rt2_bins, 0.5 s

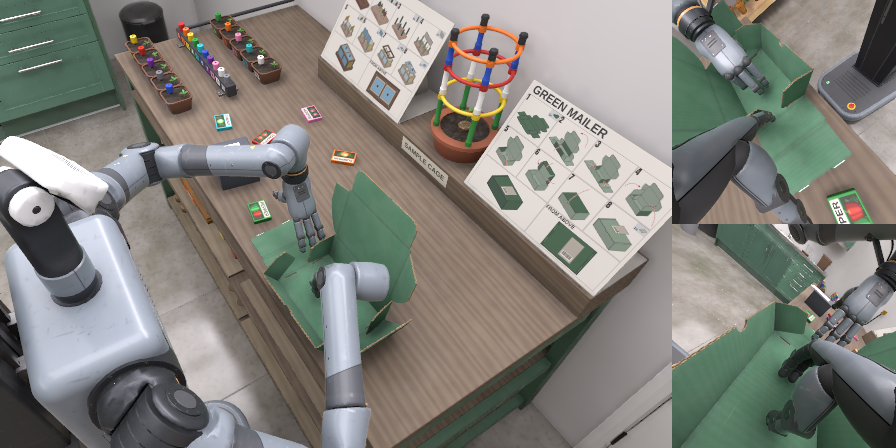R 473 14 819, 1 1 -100, -7 100 1, 50, tips 16 14 123, 26 79 125, 6 82 124, -13 40 66. L 492 247 876, -3 48 -88, -6 88 48, 96, tips 17 16 120, 33 -139 100, 6 -154 100, -22 -144 97. Base. Camera 144 -531 1819, 35 56 -75, 86 -51 2

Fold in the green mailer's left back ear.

0 128 128 128 128 128 128 112 128 128 128 128 128 128 128 128 128 128 128 128 135 80 125 128 128 128 0 128 128 128 128 125 124 128 127 127 128 128 128 128 128 128
